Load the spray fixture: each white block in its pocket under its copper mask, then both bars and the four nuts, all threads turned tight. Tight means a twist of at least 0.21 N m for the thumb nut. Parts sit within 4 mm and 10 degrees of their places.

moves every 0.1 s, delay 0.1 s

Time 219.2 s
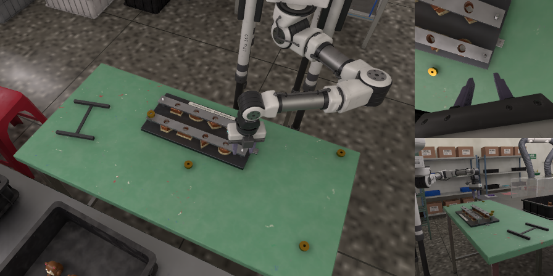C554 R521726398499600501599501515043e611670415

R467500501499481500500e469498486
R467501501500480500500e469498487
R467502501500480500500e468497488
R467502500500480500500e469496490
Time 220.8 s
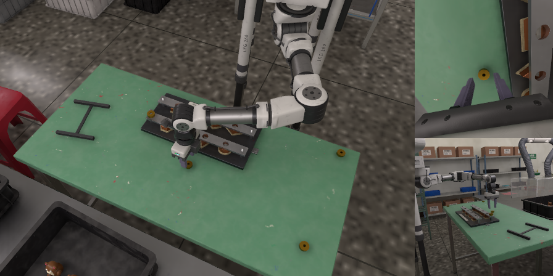C554 R479743399500600499543501590043e569675404

hold
hold
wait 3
R501499499
hold
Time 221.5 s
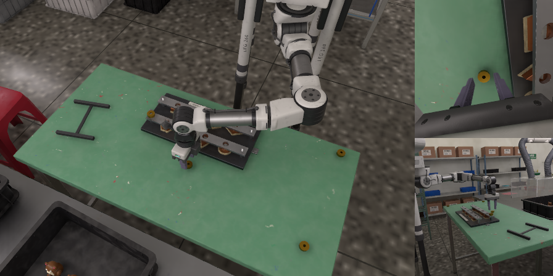C554 R479745399500600499544501590043e569677404

hold
hold
R500507500
R500513500
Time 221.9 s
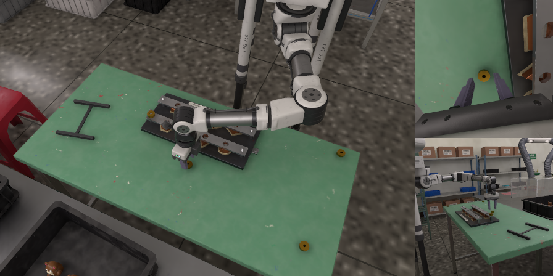C554 R479746399500600499544501590043e569677404

R500515500
R500513500
R500508500
hold
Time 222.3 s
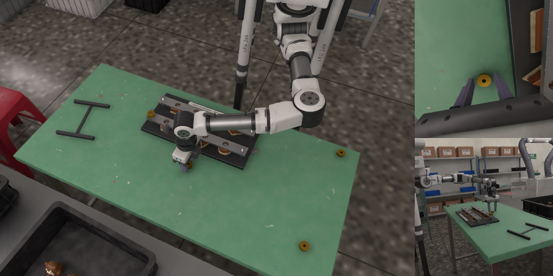C554 R479751399500600499544501590043e569680404

hold
R500500501500500500460
R500500500500500500460
R500500500500500500460
hold
R500500500500500500465
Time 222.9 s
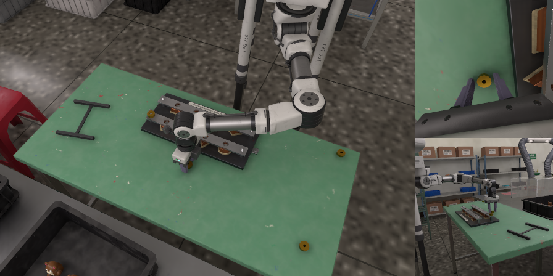C554 R479751399500600499544501590029e569680404

hold
hold
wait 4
R501488500500497500500
R503474500500494500500e503484500
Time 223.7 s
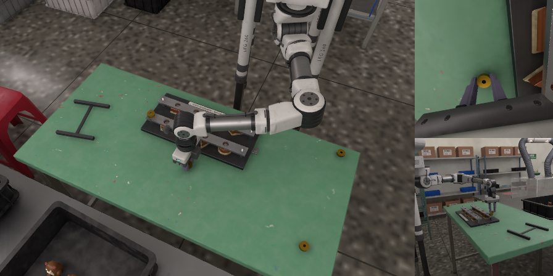C554 R479751399500600499544501590028e569680404

R508460501500488500500e509474501
R514455503500484500500
R525460505500481499500
R534463506500481500500
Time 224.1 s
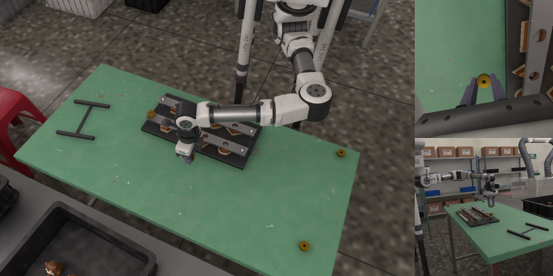C554 R483735400500600499527501596028e575670405

R542475508500481500500e543482508
R547484510501481500500e547485511
R550493509501480499500
R550498510501480499500
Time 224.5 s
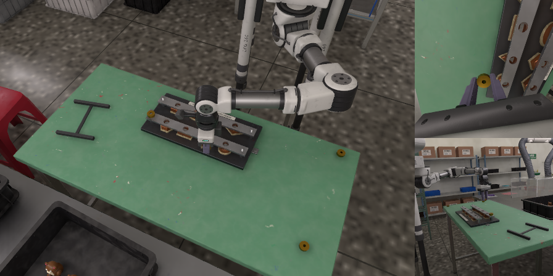C554 R500726403500600499500501600028e594664409

R550503510500481500500
R548506510500482500500e546499520
R541511508500485500500e538500519
R531514506500489499500e529502515
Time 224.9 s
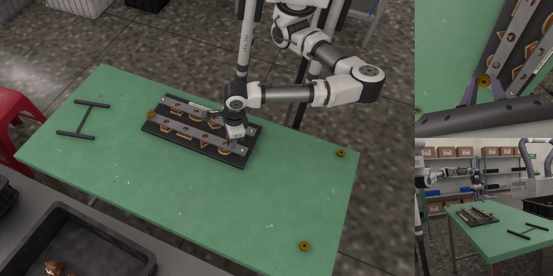C554 R520727407500600499474501596028e612664416

R518517504501494500500e517507509
R507515502
R502510500
hold
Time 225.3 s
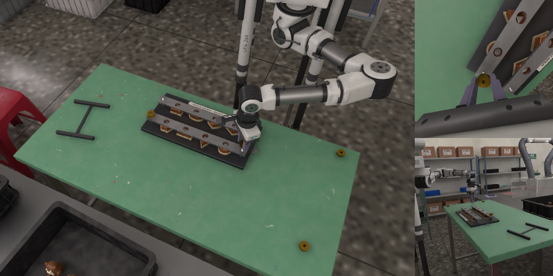C554 R527734408500600500466500594028e617667418

hold
hold
R499501500
R499503500
R500505500499500499500
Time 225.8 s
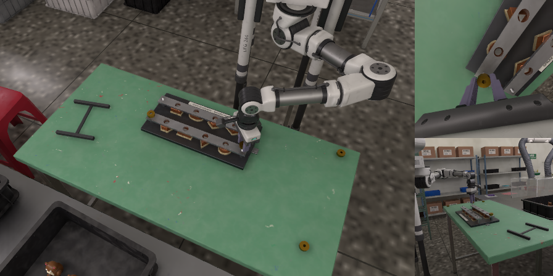C554 R527735408500600500466500594028e616667418

R500505500
R500505500500500500500
R500505500
R500505500
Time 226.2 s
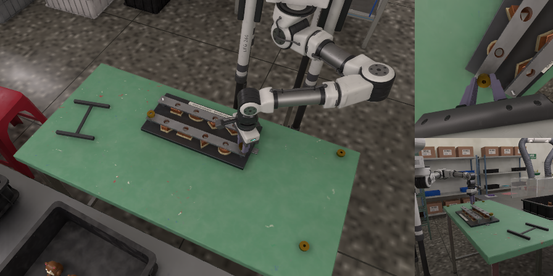C554 R527737408501600499466501594028e616668418

R500505500
R500503500
hold
hold
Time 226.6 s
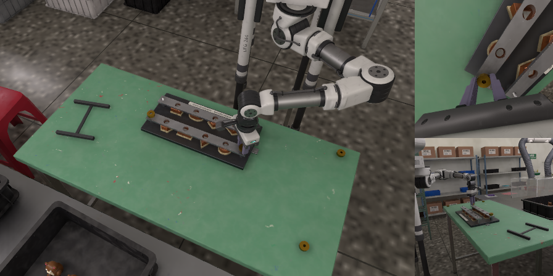C554 R527738408500600499466501594028e616669418

R500501500500522500500
R500501501500545500500e501502500
R500501501500557500500
R500501501500558501500e502503501
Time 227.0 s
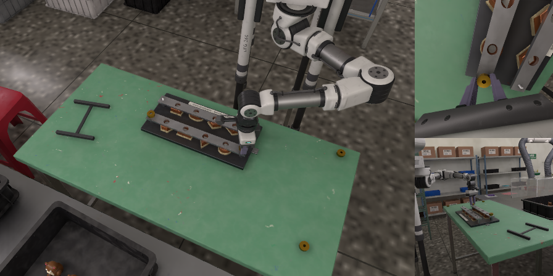C554 R527738408500600499514501599028e616669418

R500501501500558501500
R500501501500559501500e502504501
R500501501500559501500
R500501501500558501500e502504501
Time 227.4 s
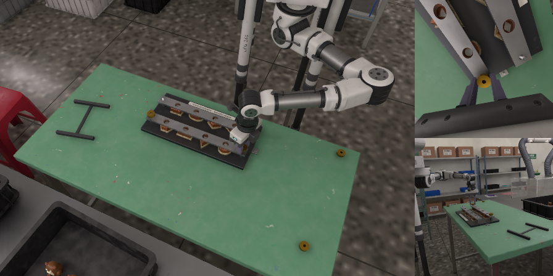C554 R527738408500600499575501566028e617671418

R500501500500558501500
R500501500500558501500e502504501
R500501500501558501500
R500501500501558501500e500503500
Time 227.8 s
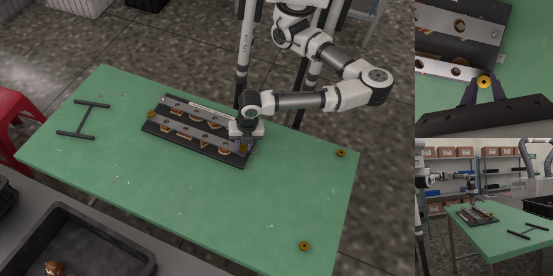C554 R527738408500600500598500481028e617672418

R500501500501558501500
R500501500500558501500e500504500
R500501500501558501500
R500501500501555501510e500504500
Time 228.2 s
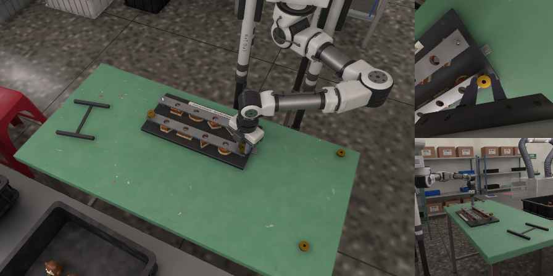C554 R527738408500600500554500416028e617674418

R500501500501536501508
R500501500501515501500
hold
R500500500500496500500
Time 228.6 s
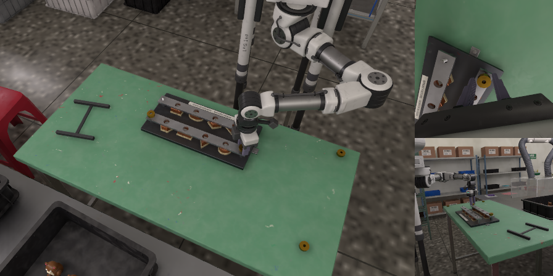C554 R527739408500600501524501403036e617675418

R500500500500477500500e499498500
R500500500500456500500
R500500500500444500500e501497501
R500500501500441500500
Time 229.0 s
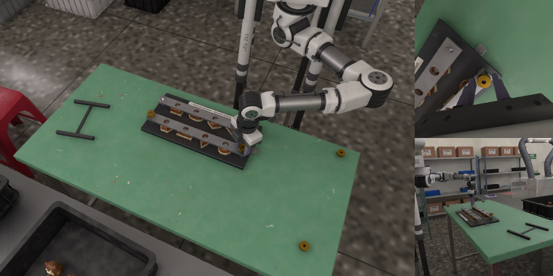C554 R527739408499600500568501427036e618674418

R500500500500441499500e499495500
R499500500500441499500
R499500500500441500500e499495500
R499499500500441500500
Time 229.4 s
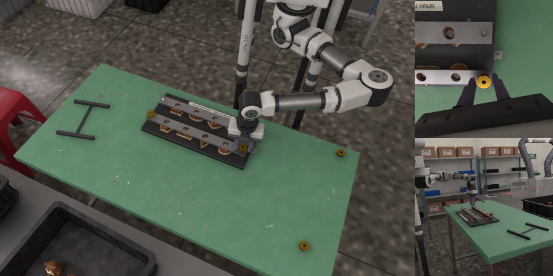C554 R527739408499600500600501500036e617673418

R500499500500441500500e498495500
R500500500500441499500
R500500500500441499500e497495499
R500500500500441499500
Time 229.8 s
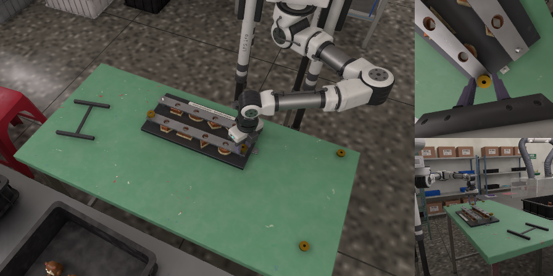C554 R527738408500600499568501574036e617671418

R500500500500441500500e498495500
R500500500500441500500
R500500500500441500500e498495500
R500500500500441499500
